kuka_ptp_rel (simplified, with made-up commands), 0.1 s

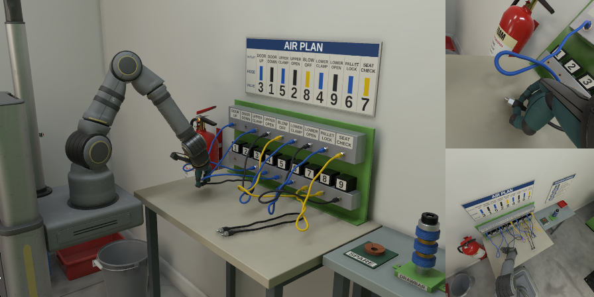R joints -13 25 -32 128 89 40 -112, 443 -16 873, -6 13 -99, 92 40 0, 1, tips 15 29 90, 16 48 91, 5 38 53. Torso joints 554. Base. Camera -356 -1190 1426, 58 77 -28, 80 -60 0

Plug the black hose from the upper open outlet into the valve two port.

PTP_REL {A1 -1.41, A2 -3.54, A3 -1.28, A4 0.78, A5 -3.81, A6 -2.09, A7 6.85}
GRIP(0.0)
